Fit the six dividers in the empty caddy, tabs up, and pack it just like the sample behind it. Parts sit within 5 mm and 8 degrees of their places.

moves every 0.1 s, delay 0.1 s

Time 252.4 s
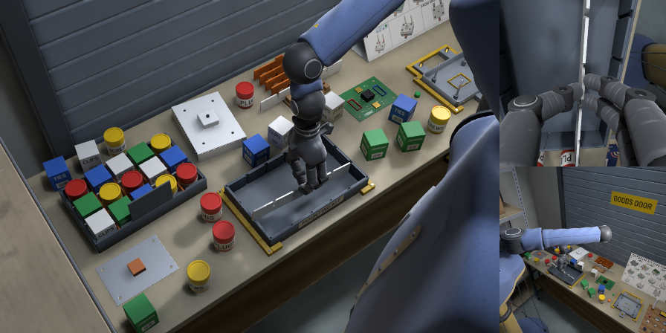C553 R538796464505599490558489419000t500490676i515510678m485509677e610658529

R501510499
R500513499
R500516499501501499500t500527485m500479490
R500519499
R500519499
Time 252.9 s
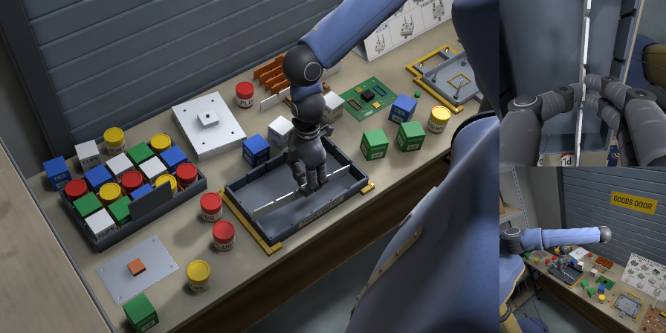C553 R538798464505599490558489419000t500491675i515510677m485510677e609659529

R501516499
hold
hold
R502507498
R502499498
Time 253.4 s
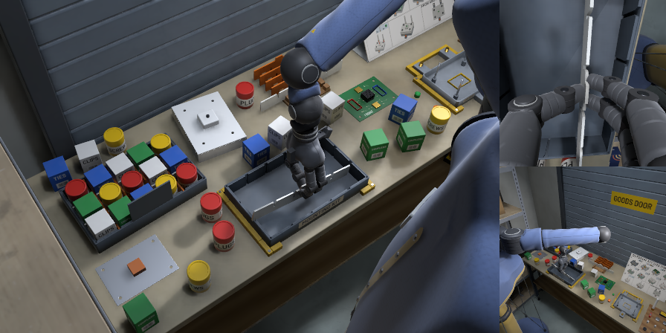C553 R538800465506599490557489419000t500494672i515513677m485512677e608660529

R501490498
R501480498
R501473498e508486500
R500473497
R500477498
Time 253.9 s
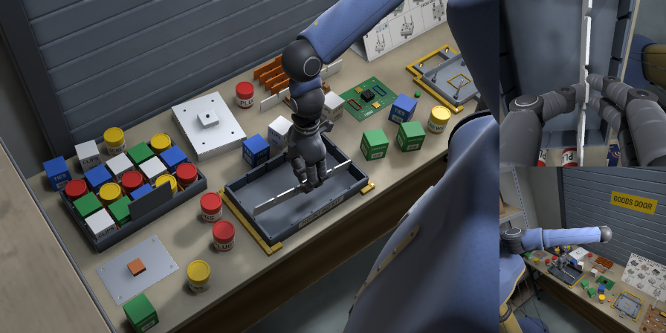C553 R538793465505599490557489419000t500494673i515513678m485513678e611657529

R499482498
R500490499
R500496499
hold
hold
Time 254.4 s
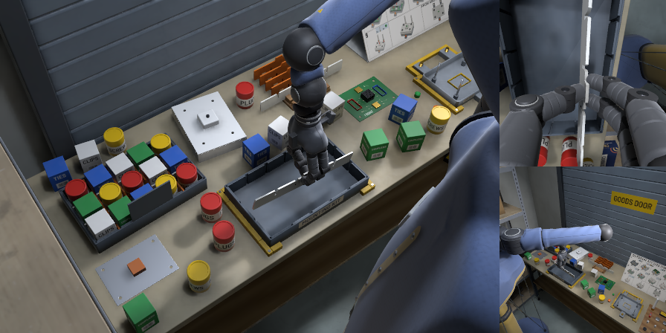C553 R538785465505599491557489419000t500494673i515513678m485513678e612654529

R500503500501500496500
R500507501501499492500t500523487m500474488
R499510502501499489500
R500509502501500490500
R501505501502500494500
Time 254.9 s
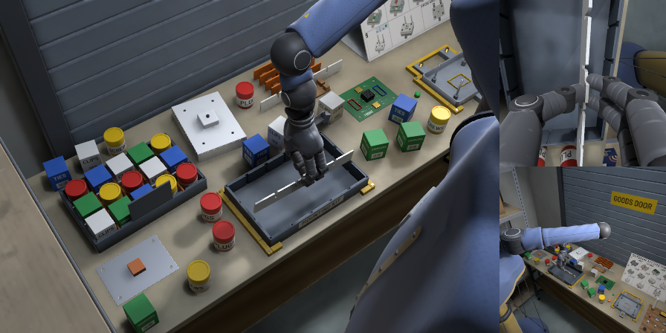C553 R538788465513599491557485419000t500494673i515513678m485513679e602654529

hold
hold
R501498498500500500500
hold
R499500499
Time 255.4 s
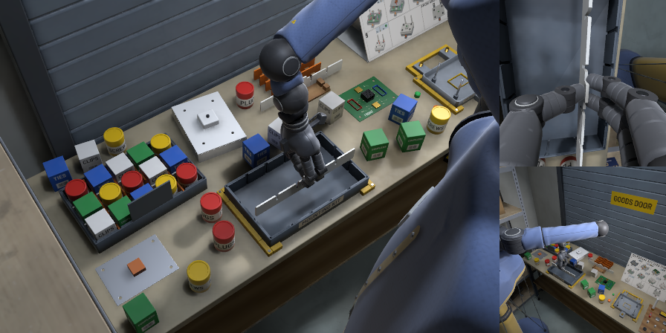C553 R538790466520598493556482419000t500493673i515513678m485513679e597655529

R499503498499499500500
R500507498
R501509498
R501511498500500501500e502505500
R500513499e501505500
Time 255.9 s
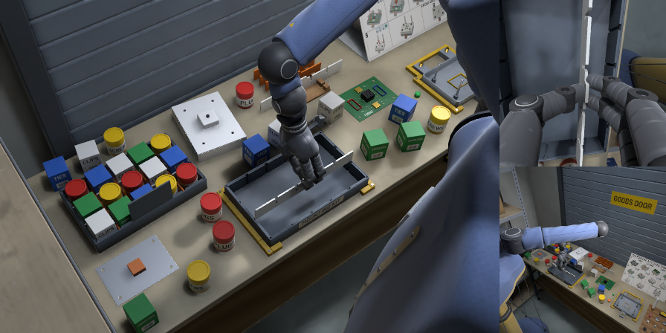C553 R538793466521597492556481420000t500493673i515513678m485513679e596657529

R500515499e498508499
R500517499e497509499
R500517499
R501513499
R501507498
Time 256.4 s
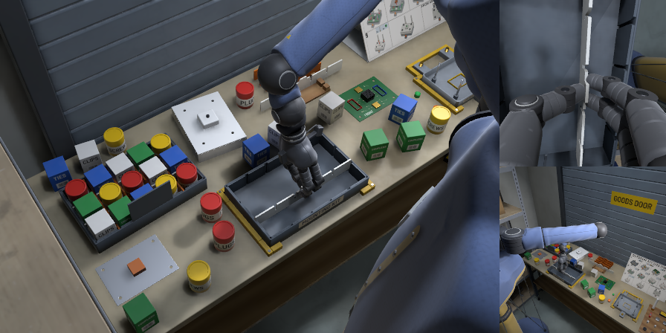C553 R538802466520598492556481420000t500493673i515513678m485513679e593660528

R500502498
hold
hold
Rt500518491i500481492m500480491
R501498499t500506497i500493497m500493497
Rt500499500i500501500m500501500
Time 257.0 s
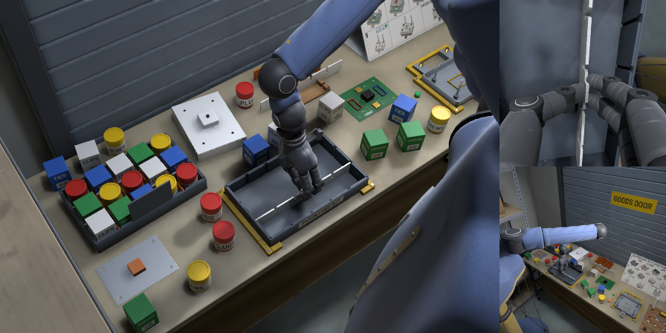C553 R538804466520598492557482420000t500493674i515513679m485513679e593662528

R500498498t500498500i500502500m500502500
R500498498t500498500
hold
hold
R500495499
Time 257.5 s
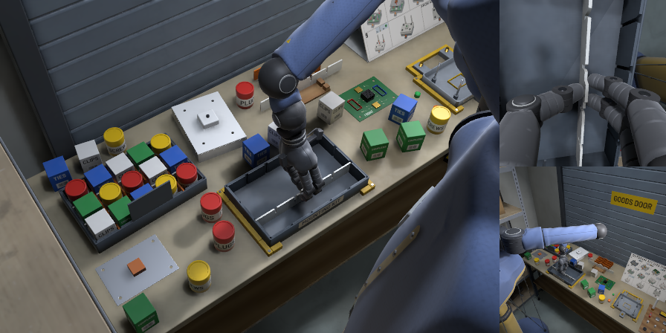C553 R538804466520598492556482420003t500490674i515516679m485515679e593662528

R500490499
R501482499
R501474500
R501468506501500501500t500499500m500501499
R501467514501500502500t500497501m500500499e526480502
